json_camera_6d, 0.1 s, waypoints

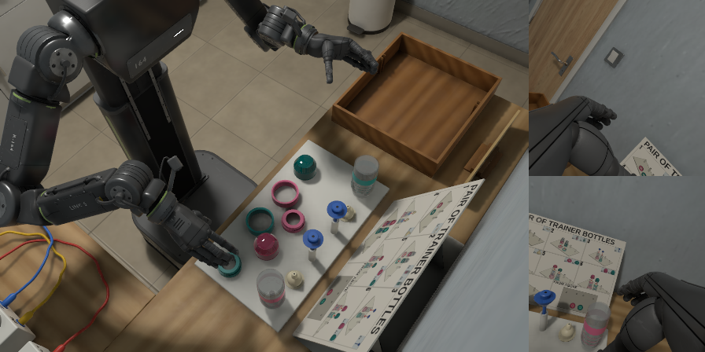R -87 119 925, 53 35 77, 56 54 -63, 81, tips 13 -10 103, 18 89 104, 3 90 105, -11 90 102, -24 88 86. L 180 -214 974, 34 87 -37, -94 32 -11, 81, tips 13 10 103, 18 -89 104, 3 -89 105, -11 -90 102, -24 -88 86. Base. Camera 1074, -6 -52 -85
{"right": {"position": [-0.087, 0.119, 0.925], "rotation": [0.640, -0.763, -0.092, 0.559, 0.544, -0.626], "gripper": 0.081, "thumb": [0.013, -0.010, 0.103], "index": [0.018, 0.089, 0.104], "middle": [0.003, 0.090, 0.105], "ring": [-0.011, 0.090, 0.102], "little": [-0.024, 0.088, 0.086]}, "left": {"position": [0.180, -0.214, 0.974], "rotation": [-0.026, -0.383, -0.923, -0.940, 0.323, -0.108], "gripper": 0.081, "thumb": [0.013, 0.010, 0.103], "index": [0.018, -0.089, 0.104], "middle": [0.003, -0.089, 0.105], "ring": [-0.011, -0.090, 0.102], "little": [-0.024, -0.088, 0.086]}, "base": [0.000, 0.000, 0.000]}

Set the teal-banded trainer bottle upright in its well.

{"right": {"position": [-0.085, 0.112, 0.938], "rotation": [0.640, -0.757, -0.131, 0.575, 0.585, -0.571], "gripper": 0.081, "thumb": [0.013, -0.010, 0.103], "index": [0.018, 0.089, 0.104], "middle": [0.003, 0.090, 0.105], "ring": [-0.011, 0.090, 0.102], "little": [-0.024, 0.088, 0.086]}, "left": {"position": [0.179, -0.214, 0.974], "rotation": [-0.027, -0.384, -0.923, -0.940, 0.323, -0.107], "gripper": 0.081, "thumb": [0.013, 0.010, 0.103], "index": [0.018, -0.089, 0.104], "middle": [0.003, -0.089, 0.105], "ring": [-0.011, -0.090, 0.102], "little": [-0.024, -0.088, 0.086]}, "base": [0.000, 0.000, 0.000]}
